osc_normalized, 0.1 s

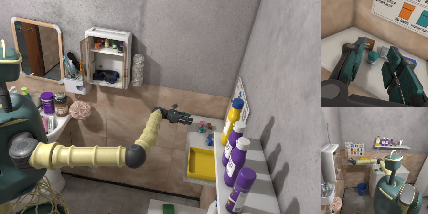R 1058 -293 1110, 89 -38 -25, -40 -92 0, 41. Base. Camera 14 -1268 2110, 52 65 -55, 82 -57 11

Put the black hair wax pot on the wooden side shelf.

[-0.100, 0.062, 0.089, 0.002, -0.002, 0.044, 0.28, 0.000, 0.000, 0.000]
